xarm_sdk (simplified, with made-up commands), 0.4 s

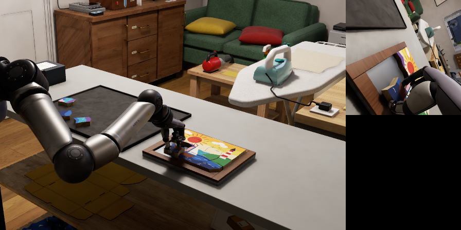R 287 -510 881, -6 -19 -98, 96 -29 0, 21, tips 12 16 104, 13 61 106, 6 38 53, -9 36 47. Base. Camera -913 -849 1522, 88 26 -39, 29 -96 3
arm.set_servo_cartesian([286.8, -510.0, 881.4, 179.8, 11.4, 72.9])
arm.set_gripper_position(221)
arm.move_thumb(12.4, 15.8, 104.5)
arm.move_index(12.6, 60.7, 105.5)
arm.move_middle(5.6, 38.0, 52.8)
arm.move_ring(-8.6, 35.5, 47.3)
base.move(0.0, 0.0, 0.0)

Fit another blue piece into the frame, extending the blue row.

arm.set_servo_cartesian([284.3, -509.8, 872.6, 179.8, 11.4, 72.9])
arm.set_gripper_position(58)
arm.move_thumb(13.9, 27.4, 102.5)
arm.move_index(13.9, 48.8, 103.2)
arm.move_middle(5.6, 37.6, 53.1)
arm.move_ring(-8.6, 35.1, 47.7)
base.move(-0.1, 0.2, 0.0)
